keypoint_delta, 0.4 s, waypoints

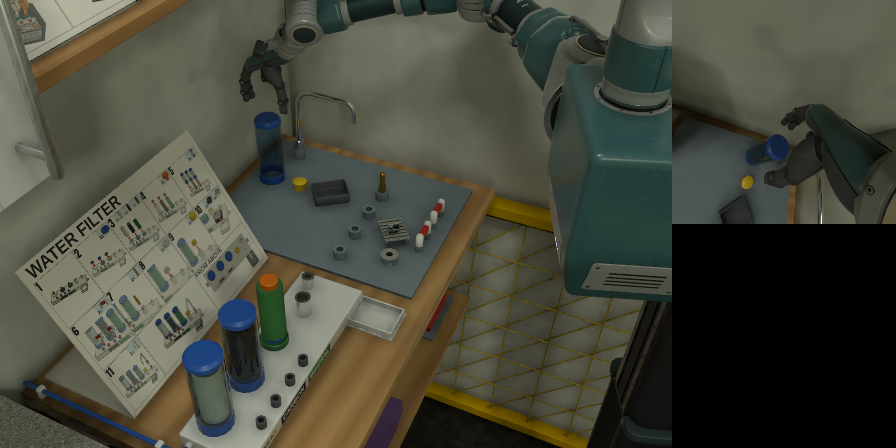R -156 735 1286, 0 100 -1, -78 1 63, 81, tips 15 -1 124, 24 95 126, 7 95 126, -10 41 66, -22 39 59. Base. Camera 962, -1 64 77, 100 2 0

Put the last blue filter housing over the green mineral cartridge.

R500521534499501508503500498t500500500i500500500m500500500r500500500l500500500 B500500500
